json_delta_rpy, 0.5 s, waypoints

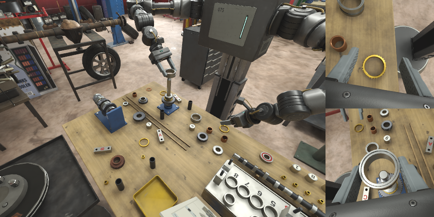R 464 -86 248, 0 75 -66, 100 0 0, 59. L 358 242 72, -11 -65 -75, -99 17 0, 67. Base. Camera 958 410 618, -50 -55 -67, -74 67 0

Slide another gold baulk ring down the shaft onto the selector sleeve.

{"right": {"position": {"x": 0.6, "y": -0.1, "z": 0.6}, "grip": 0.43}, "left": {"position": {"x": 0.4, "y": 1.0, "z": -13.1}, "rotation": {"roll": 0.2, "pitch": 0.0, "yaw": 0.1}}}
